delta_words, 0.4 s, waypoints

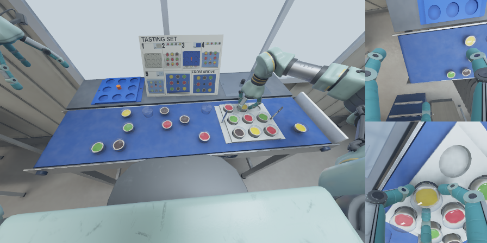R 319 472 439, 0 100 0, 23 0 -97, 48, tips 0 -31 146, 28 16 146, -28 16 146. L -495 235 383, 0 100 0, 89 0 47, 142, tips 0 82 147, 71 -41 147, -71 -41 147. Base. Camera 506, 0 81 58, 100 0 0

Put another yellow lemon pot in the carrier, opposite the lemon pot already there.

R left 1 up 9 open 11t500492500i506504500m494504500 L right 0 tipaway 0 B500500500
